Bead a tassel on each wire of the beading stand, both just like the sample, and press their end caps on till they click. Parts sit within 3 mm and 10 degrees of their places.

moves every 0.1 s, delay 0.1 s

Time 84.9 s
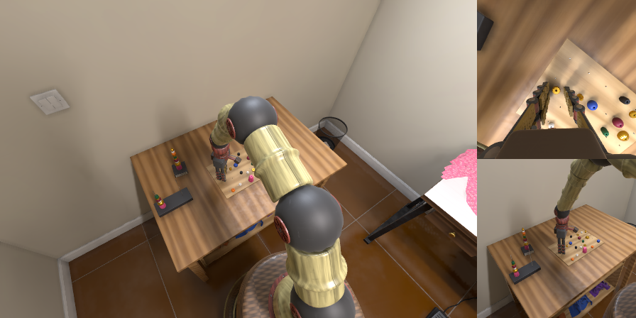C554 R479732399500600500531500595033e506580339

R501502499
R501502499
R501498499
hold
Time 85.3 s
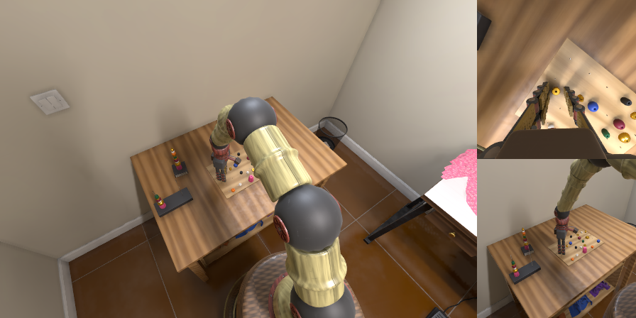C554 R479733399500600500531500595033e506581339

hold
hold
hold
hold
R501498499500500500479
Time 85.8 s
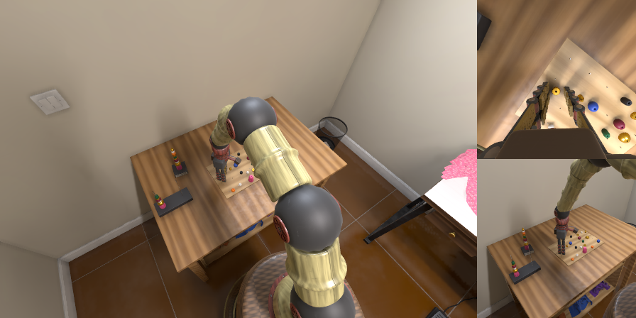C554 R479733399500600500531500595033e506580339

hold
hold
hold
hold
hold
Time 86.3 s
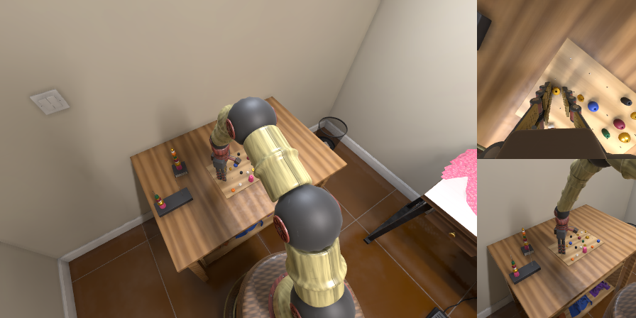C554 R479733399500600500531500595019e506580339

hold
hold
hold
R501498499500499500490
hold
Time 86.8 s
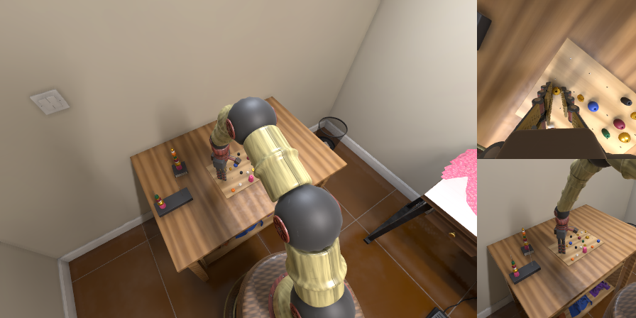C554 R479733399500600500531500595018e506580339

R501498499500500500500
hold
hold
hold
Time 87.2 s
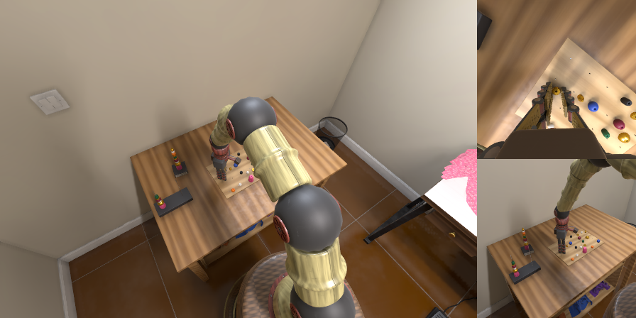C554 R479733399500600500531500595018e506580339

hold
R500490499
R497480497
R489467492500502500500
